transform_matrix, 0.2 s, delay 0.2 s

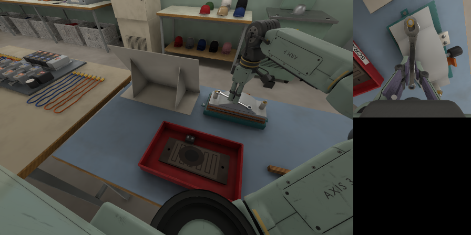R 749 -15 967, 0 0 -100, 93 -37 0, 13. Base. Head 24 48. Camera 228 32 1344, 61 27 -74, 41 -91 0
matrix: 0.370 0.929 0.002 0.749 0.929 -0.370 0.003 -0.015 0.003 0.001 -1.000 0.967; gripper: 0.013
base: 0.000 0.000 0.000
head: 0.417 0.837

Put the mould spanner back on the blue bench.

matrix: 0.369 0.929 0.002 0.748 0.929 -0.369 0.004 -0.022 0.004 0.000 -1.000 0.978; gripper: 0.000
